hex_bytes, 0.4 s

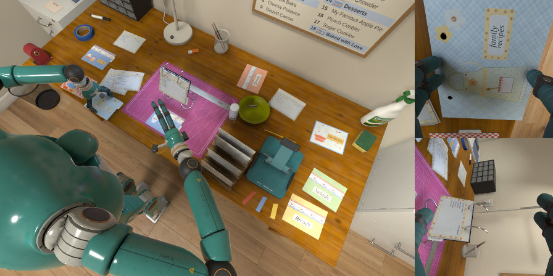R -178 664 329, -49 15 86, 3 -98 18, 119, tips 0 -69 146, 12 67 147, -12 67 147. L -565 925 542, 0 100 -1, -52 -1 -86, 99, tips 0 59 146, 12 -57 147, -12 -57 147. Base. Camera 948, -1 94 35, 100 1 0

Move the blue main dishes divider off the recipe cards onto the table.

8008008008008008000D98008008008008008008008008007FF80182980080080055E800800800800800800800800800800800800
